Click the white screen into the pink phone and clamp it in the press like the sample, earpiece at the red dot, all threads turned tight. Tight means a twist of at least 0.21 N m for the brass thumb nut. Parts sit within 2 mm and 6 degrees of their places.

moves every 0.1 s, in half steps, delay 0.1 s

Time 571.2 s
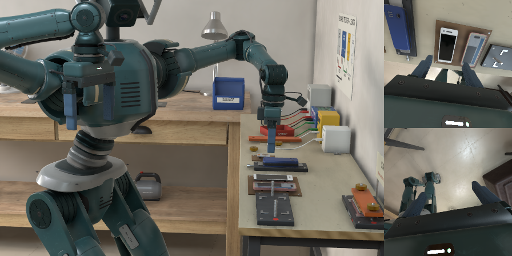C513 R447571574500600500450500413110e373532581 L558619708500600500489500401072e540548779

L501530504500496500500
L500516500
hold
hold
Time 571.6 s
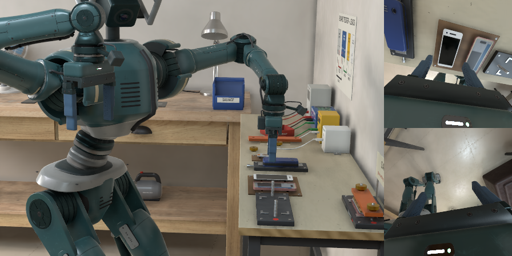C513 R447571574500600500450500413110e373532581 L558624708500600500491500400072e540549779

hold
L506512499500500498493
L510526501500500498491
L508536501
L506540499500500498500
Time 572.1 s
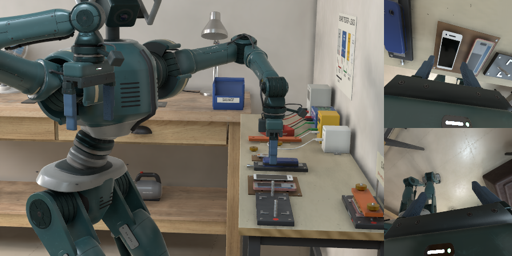C513 R447571574500600500450500413110e373532581 L559626708501600500491500400063e541550778

L502542500e507524493
L500540500e505530495
L500532502e504522497
L500522500500500500500
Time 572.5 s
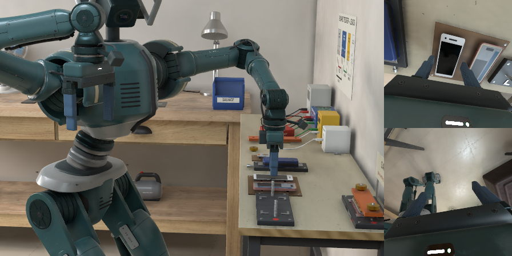C513 R447571574500600500450500413110e373532581 L560636708501600500491500400063e542556777

L500512500
hold
hold
hold
L500500500
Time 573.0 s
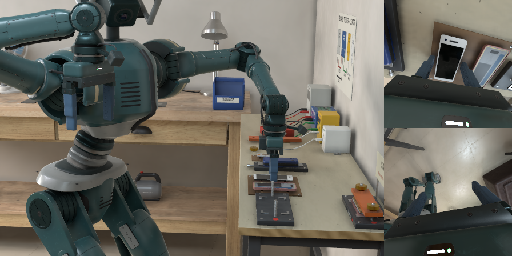C513 R447571574500600500450500413110e373532581 L560638708501600500491500400063e543556776

L500502500500500500482
hold
hold
hold
L500498500
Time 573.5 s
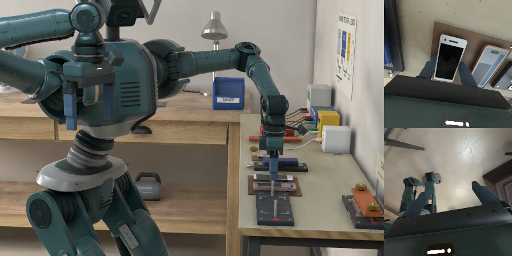C513 R447571574500600500450500413110e373532581 L560638708501600500491500400053e543556776

L500486498
L499474490
L497478464
L493490440
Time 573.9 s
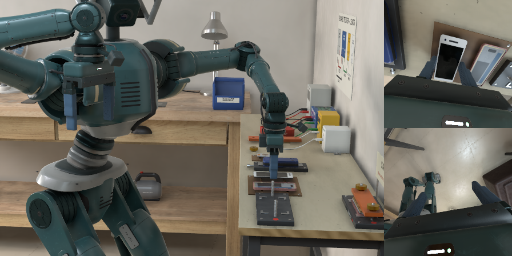C513 R447571574500600500450500413110e373532581 L559636707501600500491500400053e543555776

L492498430
L492498430
L493500438e523494438
L493502451e516492447
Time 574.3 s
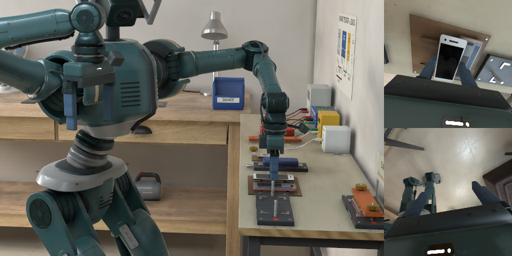C513 R447571574500600500450500413110e373532581 L557634691501600500491500400053e550554760

L495506468e509496468
L498510484e505502481
L499508496e503508491
L500504500
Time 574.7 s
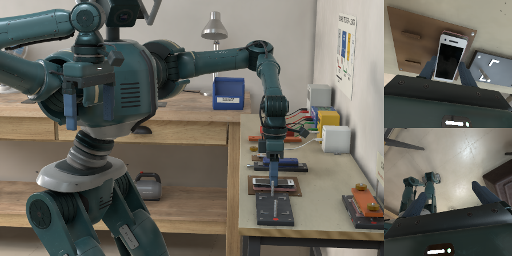C513 R447571574500600500450500413110e373532581 L556636685501600500491500400053e552554755

hold
hold
L504500497
L508500497502500500500
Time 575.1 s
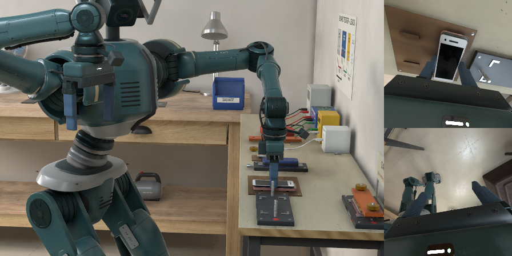C513 R447571574500600500450500413110e373532581 L557636685501600500491500400053e552554756

L506502497
L504502499
hold
L500502500500500498510
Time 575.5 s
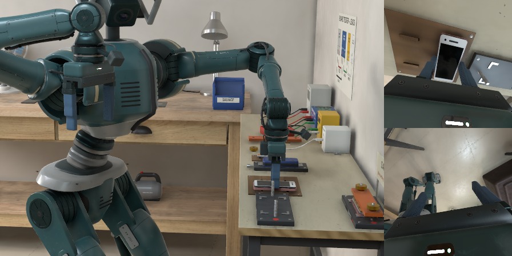C513 R447571574500600500450500413110e373532581 L558636685501600501491501400053e552554755

L500502500500500500505
L498500500500500500500
hold
hold
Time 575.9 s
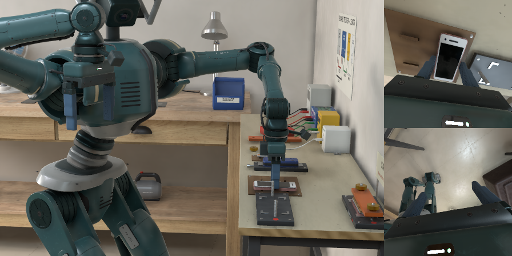C513 R447571574500600500450500413110e373532581 L558637685502600500491501400058e552554755

L500496500
L500490500
L500488500
L502490500
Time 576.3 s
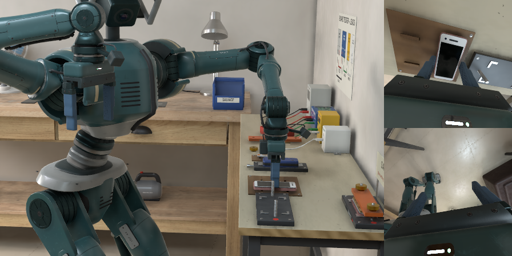C513 R447571574500600500450500413110e373532581 L558635685502600501491501400058e552553755

L502494500
hold
hold
L500500500500500500478
hold
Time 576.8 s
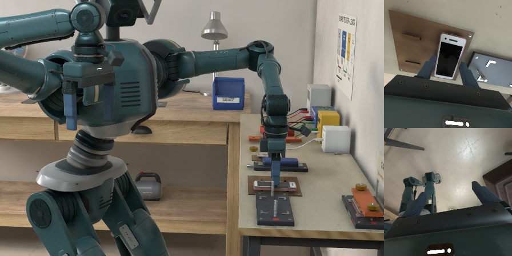C513 R447571574500600500450500413110e373532581 L558634685502600500491501400057e552553755

hold
hold
hold
hold
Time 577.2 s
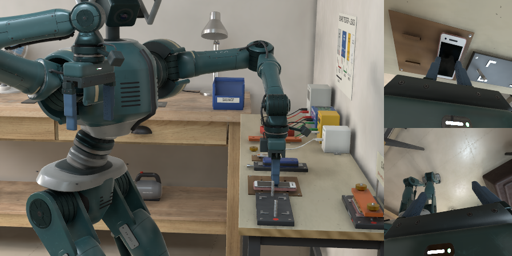C513 R447571574500600500450500413110e373532581 L558634685502600500491501400036e552553755

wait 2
L500506500
L500514500
L500518500
L500516500
L500518502
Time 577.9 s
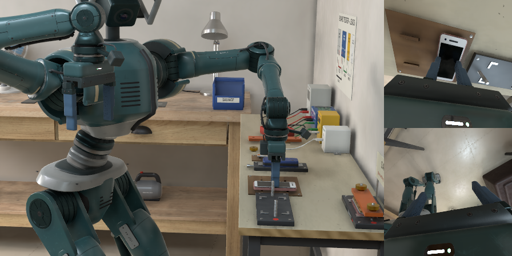C513 R447571574500600500450500413110e373532581 L558636685502600500491500400035e552554755

L500524502
L500524502
hold
L500512502
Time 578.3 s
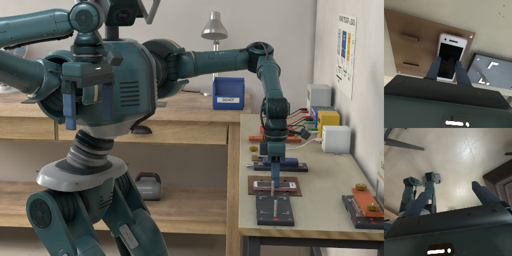C513 R446571574501600500450500413110e373532581 L558637685502600500491500400035e552555755

L500500502
L500490502
L500482500500500500534
L500486498
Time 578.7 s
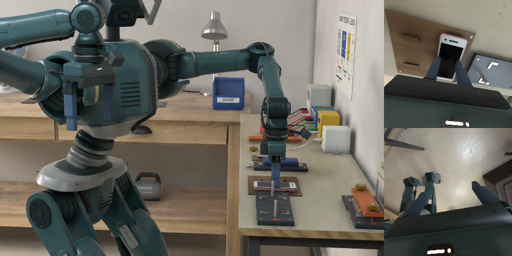C513 R447571574500600500450500413110e373532581 L558635685501600500491501400036e552554755

L500494500
hold
hold
hold
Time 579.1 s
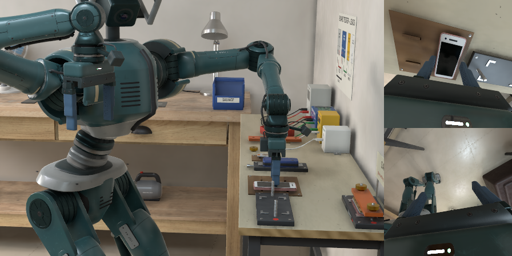C513 R447571574500600500450500413110e373532581 L558634685501600500491500400068e552554756

hold
hold
L500510500
L500520500
L500520500
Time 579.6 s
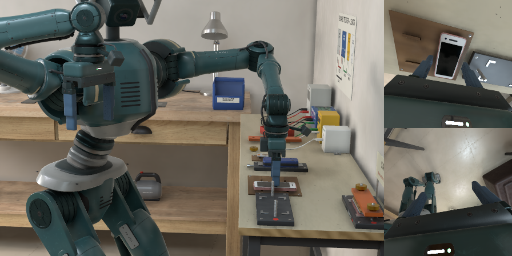C513 R447571574500600500450500413110e373532581 L558635685501600500491500400070e552554755

L500516500
L500510500
hold
hold
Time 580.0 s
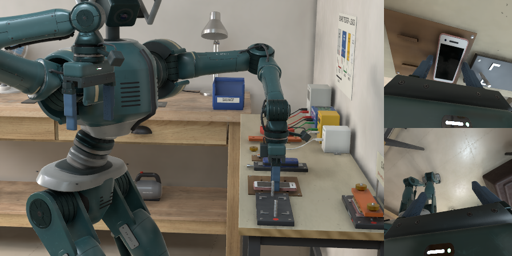C513 R447571574500600500450500413110e373532581 L558638685501600500491500400070e552556755

hold
L500500500500500502481
hold
L500500500500500500500
hold
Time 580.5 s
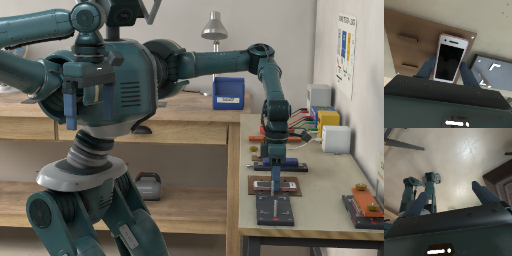C513 R447571574500600500450500413110e373532581 L558638685501600500491500400058e552556755

hold
hold
L500490500e498486502
L500474500
L499452496500502500500
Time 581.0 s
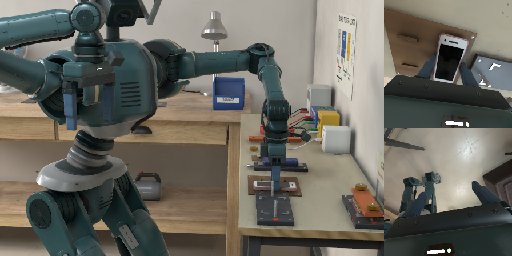C513 R447571574500600500450500413110e373532581 L558637685501600500492500400057e552553755

L499434492500508500500
L496438474500526500500
L492462447500556500500
L491484427500576500500
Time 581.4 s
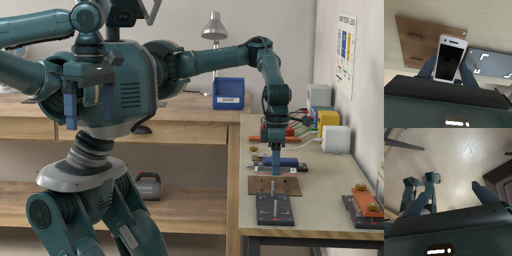C513 R447571574500600500450500413110e373532581 L557624681501600500476500403057e552549751

L488496423500582500500
L488500423500582500500e507498428
L488500423498582500500
L490500423498582500500
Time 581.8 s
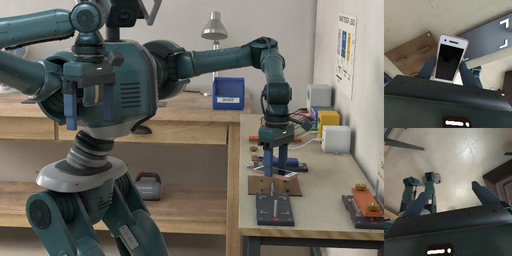C513 R447571574500600500450500413110e373532581 L555624666501600500430501429057e554549739

L488500423500584500500
L489506427500578498500
L490518435498570498500
L493532455498550500500
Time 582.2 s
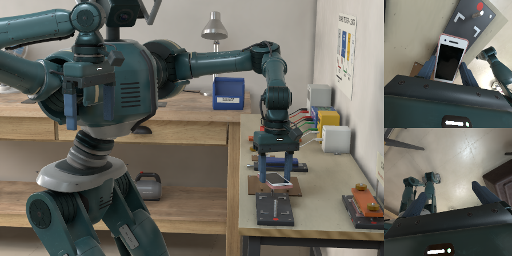C513 R447571574500600500450500413110e373532581 L552624649501600500401501483057e553552723

L496544476500528500500
L499544492500510498500
L500534498
L500520502
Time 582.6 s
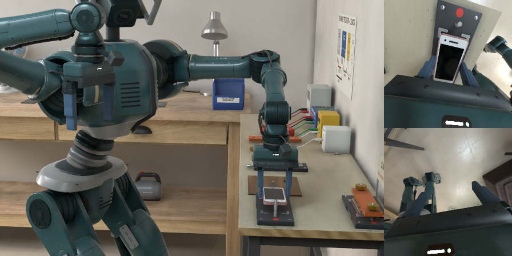C513 R447571574500600500450500413110e373532581 L551634643501600499400501508057e552558716

L500508502
hold
hold
L500504500500502500500
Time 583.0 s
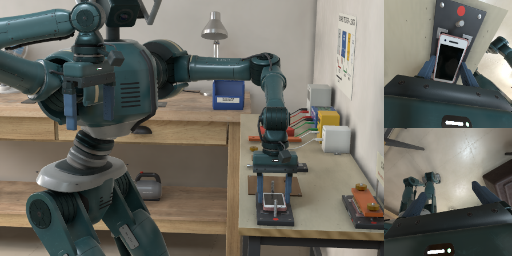C513 R447571574500600500450500413110e373532581 L551635643501600499400501508057e552559716

L500508500
L500508500
L500508500
hold
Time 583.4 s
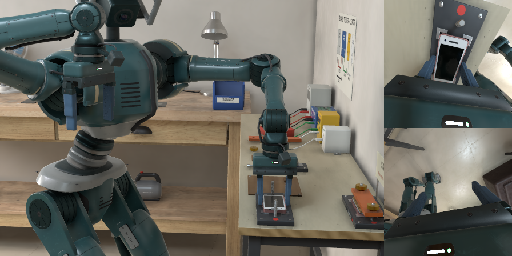C513 R447571574500600500450500413110e373532581 L551637643501600499400501509057e552560715

hold
L500502500500500500510
L500502500500500500508
hold
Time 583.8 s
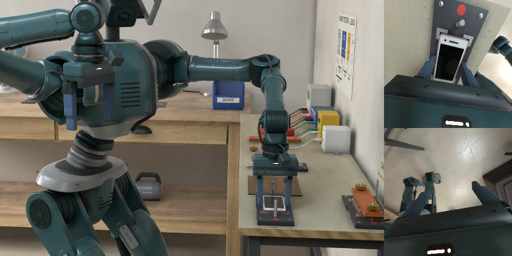C513 R447571574500600500450500413110e373532581 L551638643501600499400501509065e552560715

hold
L500496500
L500480500
L500458500e500472502
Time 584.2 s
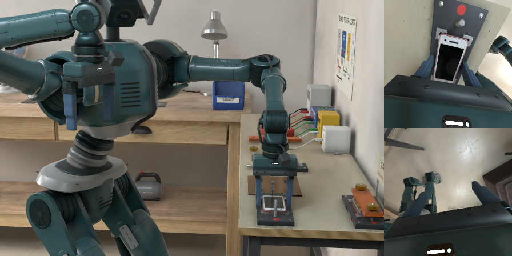C513 R447571574500600500450500413110e373532581 L551637643501600499400501509065e552560715

L501432504500498500500e500456512
L502414512500496500500
L506416544500490500500
L509430575500482500500
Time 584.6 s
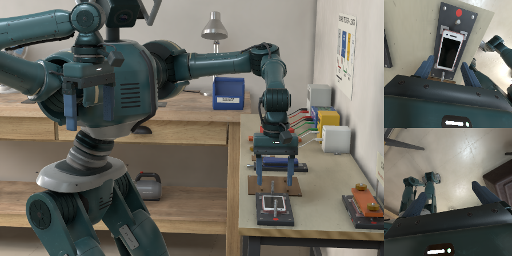C513 R447571574500600500450500413110e373532581 L552619647502600499400502505065e553549722

L512460605500474502500
L514486621500470502500
L517500629500470502500
L515502629500470502500
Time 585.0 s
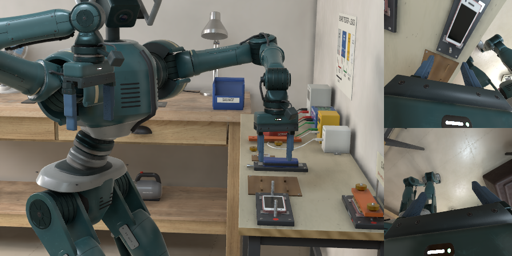C513 R447571574500600500450500413110e373532581 L555614672501600498401501484065e552547747

L516502631502468502500e468506624
L516502631502468502500e457508618
L515502629502470502500
L515504629502470500500
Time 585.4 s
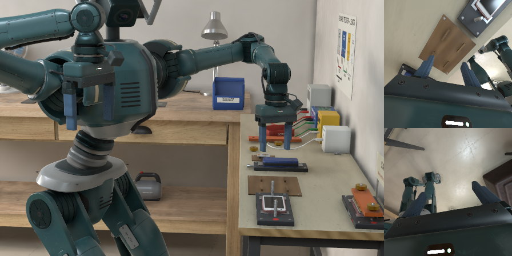C513 R447571574501600500450500413110e373532581 L558614697501600499407500464065e546548768

L516504631500468500500
L515502629500468502500
L517502629502470502500
L517502629502470500500
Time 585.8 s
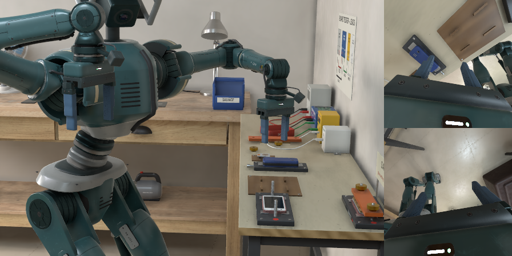C513 R447571574500600500450500413110e373532581 L562614728501600499419500441065e526558795

L518502631502468500500
L518502631502468502500
L516502631502470502500e426538535
L518502631502470500500e437538526
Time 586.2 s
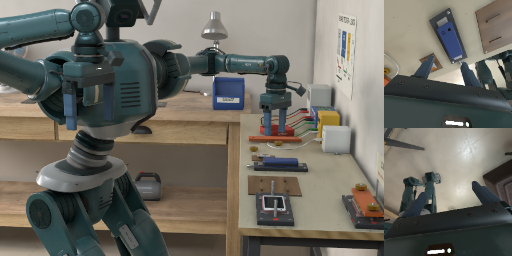C513 R447571574500600500450500413110e373532581 L566614757501600499435500424065e509567806

L518502631502468500500e446530518
L518502633502468500500e457520512
L518502633502468500500e467512509
L516502631502470502500e481508505
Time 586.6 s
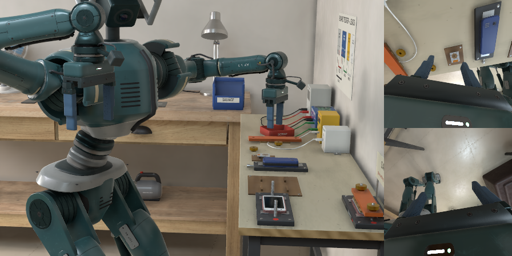C513 R447571574500600500450500413110e373532581 L569614781501600499452499412065e500571809

L518500633502470502500e494504501
L518500631502468500500
L518500631502468500500
L517502627504470499500
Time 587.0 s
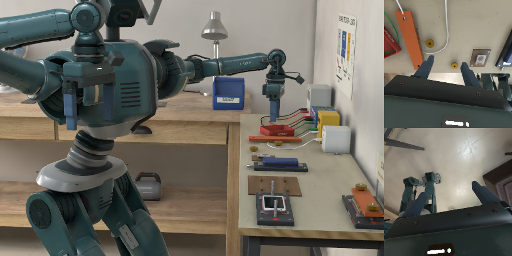C513 R447571574500600500450500413110e373532581 L573614809500600498474499403065e498572809

L515508613504474499500e529490492
L512518595504478499500
L510532567504484499500
L504544542502490500500
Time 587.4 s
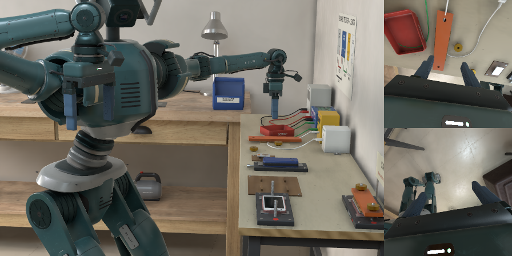C513 R447571574500600500450500413110e373532581 L576618832501600499494499400065e505569807

L503542522502496500500
L501532508
L500516502
hold
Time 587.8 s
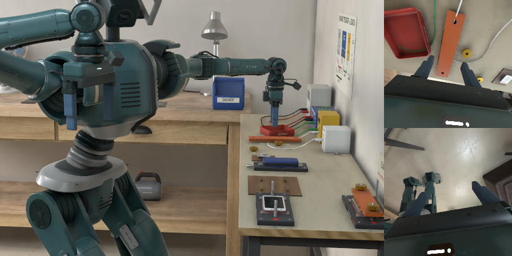C513 R447571574500600500450500413110e373532581 L576625835500600500495500400065e506568807

hold
L506512501502498500495
L508526501
L507534503
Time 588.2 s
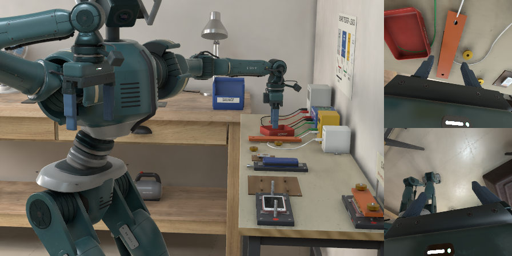C513 R447571574500600500450500413110e373532581 L577627835501600500496500400061e507568807

L502538502
L502538500
L500536502
L500530502
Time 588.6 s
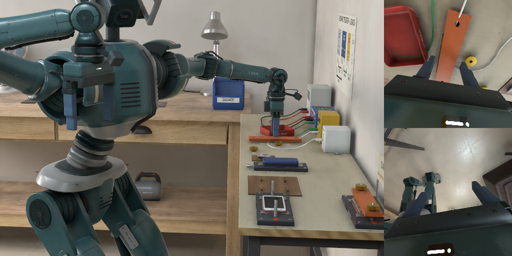C513 R447571574500600500450500413110e373532581 L578636836500600500496500400060e510567805

L500520500
L500510500
hold
hold
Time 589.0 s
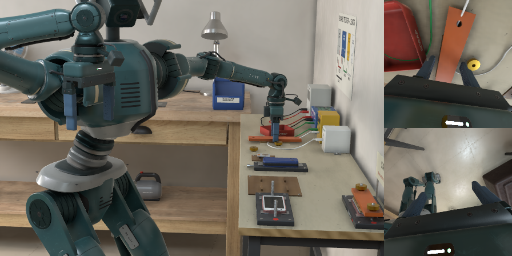C513 R447571574500600500450500413110e373532581 L578639836501600500496500400060e511567805

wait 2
L500502500500500498474
hold
L500500500500500500500
hold
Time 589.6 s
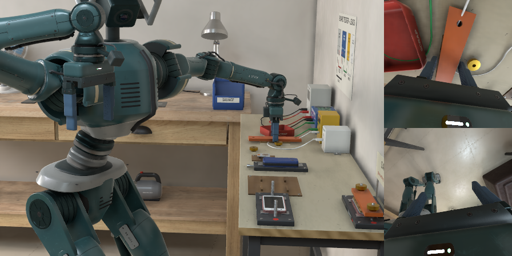C513 R447571574500600500450500413110e373532581 L578639836501600500496500400044e510567805

hold
hold
L500498500
L500480500
L500458498
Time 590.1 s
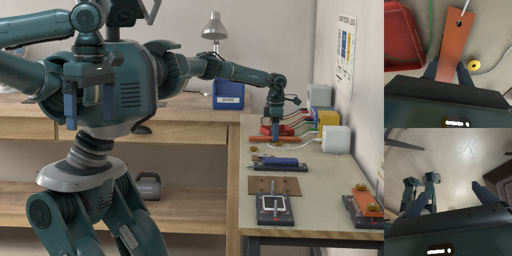C513 R447571574500600500450500413110e373532581 L578638836501600500496500400043e510567805

L501430494
L500410486500504500500
L496410460498510500500
L491424428498516502500
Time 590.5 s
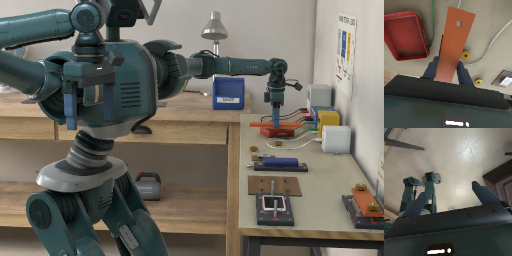C513 R447571574500600500450500413110e373532581 L578623833502600500494500400043e507567807

L487450399500524502500e465516509
L484478379500530500500e469520509
L484494369498532500500e479512505
L482500367498530502500e492508501
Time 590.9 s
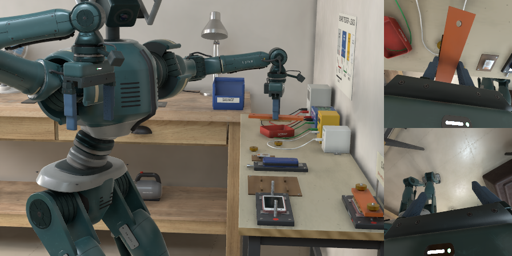C513 R447571574500600500450500413110e373532581 L574614811502600501475502403043e500570809

L482500365496532501500
L482500365496532501500
L482500365498532502500
L482500365498532502500
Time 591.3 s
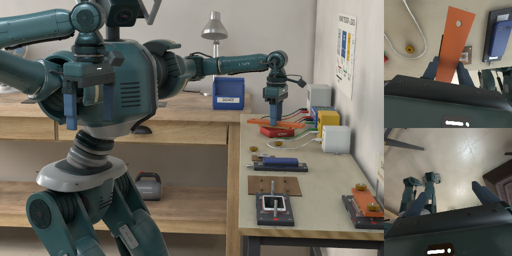C513 R447571574500600500450500413110e373532581 L570613779502600501451501413043e501569809

L480500367498532500500e546488483
L482500367498532500500
L482500365498532500500
L480500365498532502500
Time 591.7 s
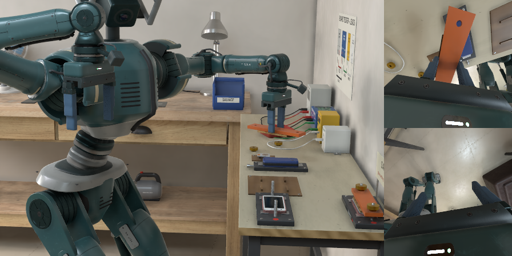C513 R447571574500600500450500413110e373532581 L567613754502600500434501425043e509566806

L480500365498532502500
L482500367498532500500
L480500367498532500500
L480500367500532502500e586462410
